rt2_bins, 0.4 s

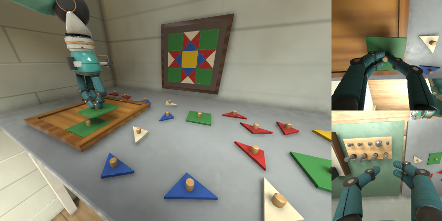R 374 -541 296, -1 0 -100, 0 100 0, 28, tips 0 -23 145, 12 22 147, -12 22 147. L 384 383 86, 0 0 -100, -9 -100 0, 4, tips 0 10 145, 12 -12 147, -12 -10 147. Base. Camera 184 41 210, 82 40 -41, 44 -90 0

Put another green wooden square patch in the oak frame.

0 128 128 128 128 128 128 197 128 128 128 128 128 128 128 128 128 110 213 128 128 128 142 255 128 128 128 128 128 128 128 128 128 128 128 128
